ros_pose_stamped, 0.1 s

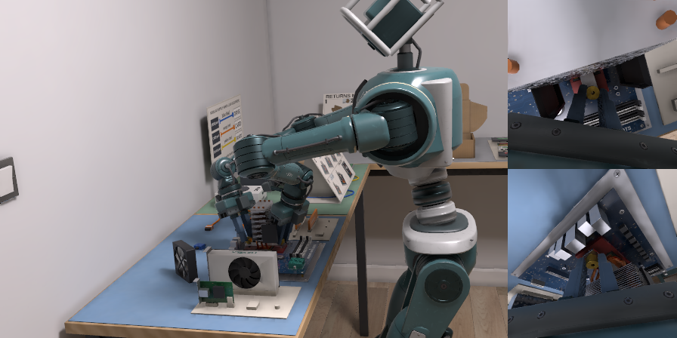R 484 -53 49, -34 20 -92, -51 -86 0, 19. L 380 -47 48, 33 -20 -92, -51 -86 1, 18. Base. Camera -23 1584 638, 27 -94 -22, -96 -26 -8
right_pose: {position: {x: 0.4836, y: -0.0530, z: 0.0489}, orientation: {x: -0.945, y: 0.256, z: 0.194, w: 0.054}}
right_gripper: {position: 0.0186}
left_pose: {position: {x: 0.3800, y: -0.0475, z: 0.0482}, orientation: {x: 0.946, y: -0.257, z: 0.190, w: 0.054}}
left_gripper: {position: 0.0184}
base: {forward: 0.0000, left: 0.0000, turn_left: 0.000}

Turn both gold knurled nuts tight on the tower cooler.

right_pose: {position: {x: 0.4845, y: -0.0543, z: 0.0489}, orientation: {x: -0.933, y: 0.297, z: 0.191, w: 0.063}}
right_gripper: {position: 0.0286}
left_pose: {position: {x: 0.3791, y: -0.0463, z: 0.0493}, orientation: {x: 0.933, y: -0.302, z: 0.187, w: 0.063}}
left_gripper: {position: 0.0284}
base: {forward: 0.0001, left: -0.0001, turn_left: 0.000}
